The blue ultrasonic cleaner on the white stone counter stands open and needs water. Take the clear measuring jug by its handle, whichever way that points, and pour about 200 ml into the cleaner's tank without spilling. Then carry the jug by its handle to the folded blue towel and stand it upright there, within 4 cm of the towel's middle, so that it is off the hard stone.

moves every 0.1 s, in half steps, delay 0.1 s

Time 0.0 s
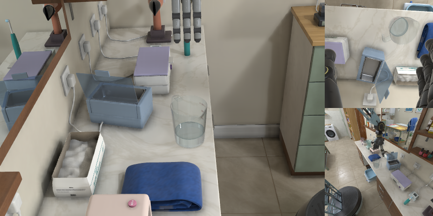C535 R514628548500600500495500400152t500408676i530590678m500590678r470590678e602484542

hold
R500502500t500503500i500497500m500497500r500497500
R498506501499502498500t500507500i500493500m500493500r500493500
R494512502497506495500t500510500i500490500m500490500r500490500
R491520504495512492500t500510499i500490499m500490499r500490499
R487530506492516488500t500509499i500490499m500490499r500490499
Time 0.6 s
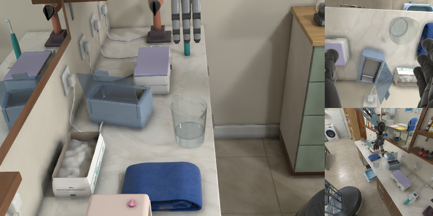C535 R513629548502600499493499400144t500415677i530582679m500582679r470582679e600486542

R485538507490518485500t500507500i500490500m500490500r500490500
R483544506489522483500t500506500i500490500m500490500r500490500
R481550508488524482500t500507500i500490500m500490500r500490500
R479554509487526480500t500507500i500489500m500489500r500489500
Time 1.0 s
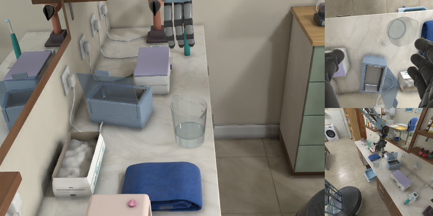C535 R511636549511599492480494402122t500424676i530569678m500569678r470569678e592494546

R478554510486528478500t500508499i500489500m500489500r500489500
R478556510487528480500t500508499i500489500m500489500r500489500
R479554509487526480500t500509500i500489500m500489500r500489500
R480554510487526480500t500509500i500489500m500489500r500489500
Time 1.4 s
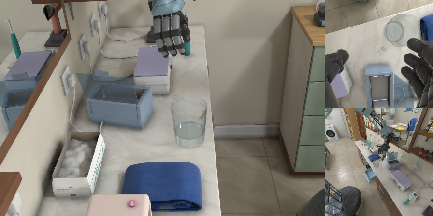C535 R506647550523595480461491408099t500433676i530556678m500556678r470556678e581510552

R479554511485528481500t500510500i500489500m500489500r500489500
R480556510485528481500t500511500i500488500m500488500r500488500
R480556510487528480500t500510500i500488500m500488500r500488500
R481556508487526480500t500510500i500495500m500495500r500495500
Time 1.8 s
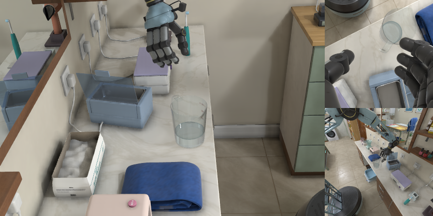C535 R502658552531589466443489419075t500444676i530542678m500542678r470542678e573528558

R479556509487526480500t500511500i500495500m500495500r500495500
R480556510485528481500t500511500
R480556510484528479500t500507500i500499500m500499500r500499500
R484554508487526480500t500506499i500496499m500496499r500496499
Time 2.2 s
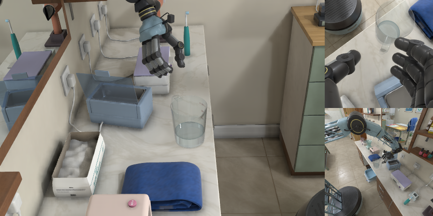C535 R498669553536580452427492432056t500456676i530535678m500535678r470535678e567549564

R483550506488524482500t500501500i500499500m500499500r500499500
R486540504490520485500t500504500
R490534507491518489500t500506499i500498500m500498500r500498500
R493524504493514493500t500514497i500493499m500493499r500493499
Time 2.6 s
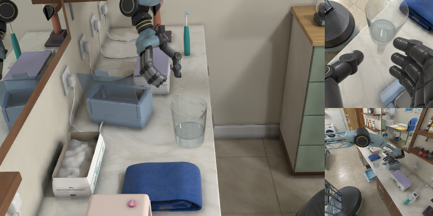C535 R495679555538571440416498445050t500460676i530533678m500533678r470533678e565571568

R497516502497508495500t500501500i500501500m500501500r500501500
R497508499498504497500t500498501
hold
hold
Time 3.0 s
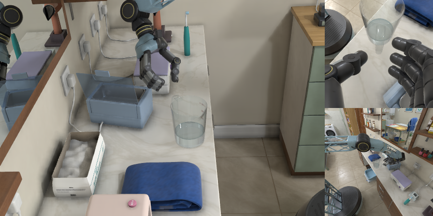C535 R494682555536567435413500451043t500466675i530532678m500532678r470532678e565580569

hold
hold
R502506496501500502500
R505514490
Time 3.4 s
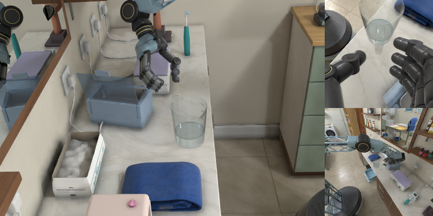C535 R494682555536567435413500451046t500464676i530534678m500534678r470534678e565580569

R510526482504500502500
R513536472
R517542467506500501500
R519544466505500504500
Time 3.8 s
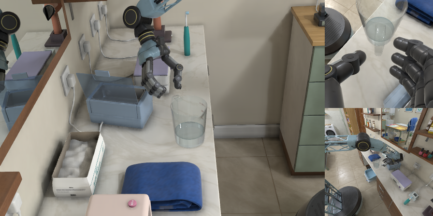C535 R496688551536568436413500451046t500464676i530534678m500534678r470534678e565578569

R515538469505500504500
R516532473
R512526478
R510520482
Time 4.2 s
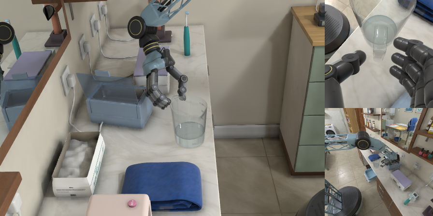C535 R499696545535571438413500451046t500464676i530534678m500534678r470534678e564576567

R506512487
R505508492
R502504496
hold
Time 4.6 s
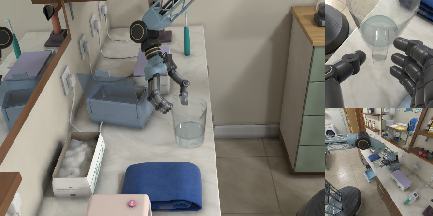C535 R500698543534571438413500451046t500464676i530534678m500534678r470534678e564576566

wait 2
Rt500503500i500497500m500497500r500497500
Rt500505500i500496500m500496500r500496500
Ri500496500m500496500r500496500
Rt500505500i500496500m500496500r500496500
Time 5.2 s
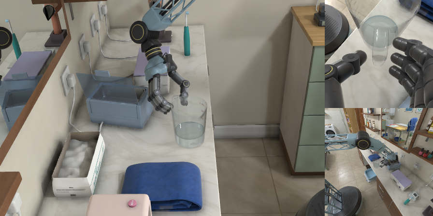C535 R500699542534571438413500451042t500466676i530531678m500531678r470531678e564576566

Rt500505500i500496500m500496500r500496500
Rt500505500i500496500m500496500r500496500
Rt500504500i500496500m500496500r500496500
Rt500504500i500496500m500496500r500496500
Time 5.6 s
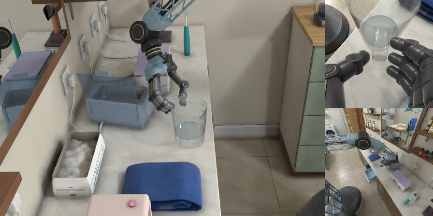C535 R500699542534571438413500451031t500472676i530527678m500527678r470527678e564576566

Rt500504500i500496500m500496500r500496500
Rt500504500i500496500m500496500r500496500
Rt500504500i500496500m500496500r500496500
Rt500504500i500496500m500496500r500496500
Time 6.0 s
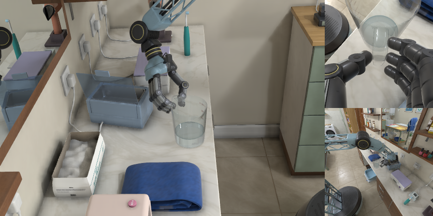C535 R500699542534571438413500451022t500477676i530522678m500522678r470522678e564576566

Rt500499500i500496500m500496500r500496500
Ri500496500m500501500r500496500
Ri500496500m500501500r500496500
Ri500496500r500496500
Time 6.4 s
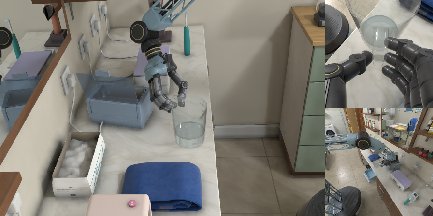C535 R500699542534571438413500451020t500477676i530517678m500520678r470517678e564576566

Ri500495500r500496500
Ri500495500r500496500
Ri500495500r500496500
Ri500495500r500496500
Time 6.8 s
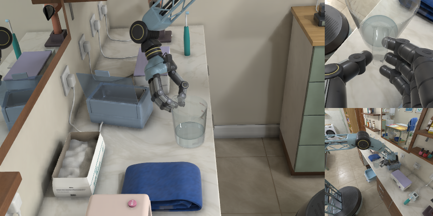C535 R500699542534571438413500452021t500476676i530513678m500521678r470512678e564576566

Ri500495500r500496500
Rt500504499i500498499m500498500r500499500
Rt500514495i500494497m500493498r500495498
Rt500523490i500490494m500488495r500491495
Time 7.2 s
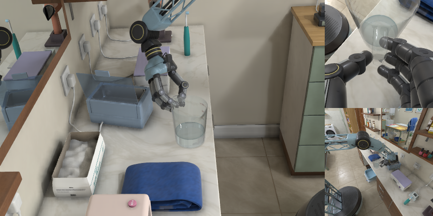C535 R500699542534571438413500451019t500477676i530509678m500520678r470508678e564576566

Rt500517493i500493496m500489496r500493496
Rt500513495i500496499m500487496r500496499
Rm500484495
hold
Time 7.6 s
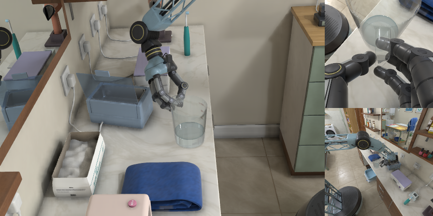C535 R500699542534571438413500451016t500483674i530503675m500522678r470501674e564576566

Ri500497499m500483495
hold
hold
R501496502498502497500
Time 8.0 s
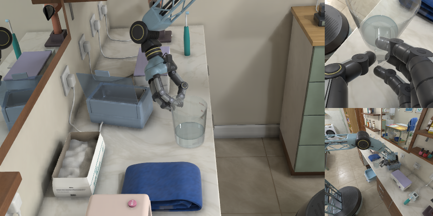C535 R500699542534571438413500451016t500483674i530502675m500521678r470501675e564576566

R503494501496502493500
R504492500492504488500
R506490498488506482500
R509488499485508476500
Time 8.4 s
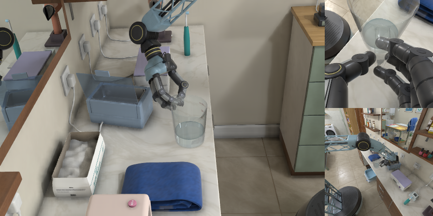C535 R501698542537567435412503453015t500483674i530503676m500521678r470500675e564579566

R509486499481510474500t500513495i500495498
R511482498478512474500t500516493i500492496m500485494r500501501
R514484500477512472500t500517492i500490495m500484494
R516482502479514475500t500518491i500488494m500484493
